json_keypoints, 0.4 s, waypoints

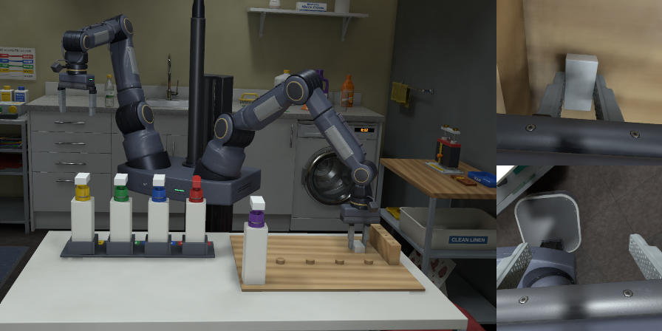R 307 -258 356, 0 0 -100, 0 -100 0, 110. L 168 676 24, 0 0 -100, 50 -86 0, 30. Base. Camera 1868 1034 635, -90 -38 -22, -40 91 5
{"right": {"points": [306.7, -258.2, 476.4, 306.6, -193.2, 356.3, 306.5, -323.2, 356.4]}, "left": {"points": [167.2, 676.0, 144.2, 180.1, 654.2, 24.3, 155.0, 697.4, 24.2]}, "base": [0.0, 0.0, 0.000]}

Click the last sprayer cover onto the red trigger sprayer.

{"right": {"points": [306.8, -258.2, 476.4, 306.6, -193.1, 356.5, 306.5, -323.1, 356.4]}, "left": {"points": [175.9, 663.0, 164.4, 181.3, 654.2, 44.5, 171.3, 671.5, 44.4]}, "base": [-0.1, 0.2, 0.000]}
